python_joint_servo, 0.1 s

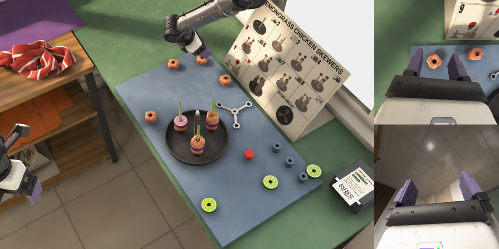R joints 75 5 -89 63 -103 83 -122, 598 19 396, 0 0 -100, 0 100 0, 94. L joints -23 47 -81 96 2 -84 28, -165 357 87, -32 56 -77, 87 49 0, 56. Torso joints 635. Base. Camera 917 436 1219, -54 -7 -84, -13 99 0
right.servo_j([1.311, 0.096, -1.556, 1.103, -1.798, 1.446, -2.122])
right.gripper.move(0.094)
left.servo_j([-0.401, 0.812, -1.419, 1.677, 0.026, -1.458, 0.491])
left.gripper.move(0.056)
torso.move(0.635)
base.move(0.000, 0.000, 0.000)

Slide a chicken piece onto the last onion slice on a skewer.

right.servo_j([1.311, 0.097, -1.556, 1.104, -1.798, 1.446, -2.122])
left.servo_j([-0.394, 0.790, -1.416, 1.632, 0.030, -1.435, 0.483])
